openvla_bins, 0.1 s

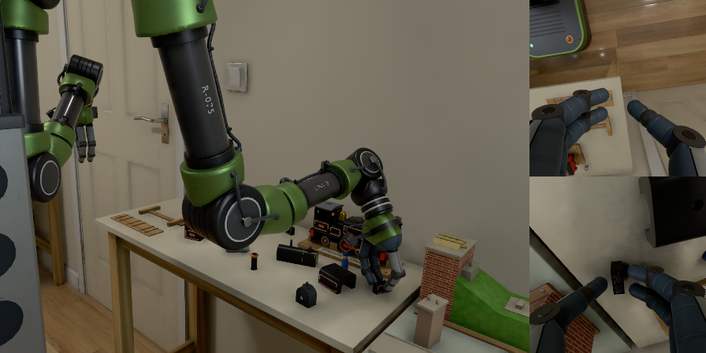R 243 216 890, 8 95 31, -44 -25 86, 22, tips 0 -20 145, 12 19 147, -12 19 147. L -499 -59 1178, -4 97 25, -58 -22 78, 20, tips 0 19 146, 12 -18 147, -12 -18 147. Base. Camera 452, 4 -97 -25

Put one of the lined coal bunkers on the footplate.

128 128 128 128 128 128 26 128 128 128 128 128 128 128 127 128 128 128 128 128 128 128 42 128 128 128 128 128 128 128 128 128 128 128 128
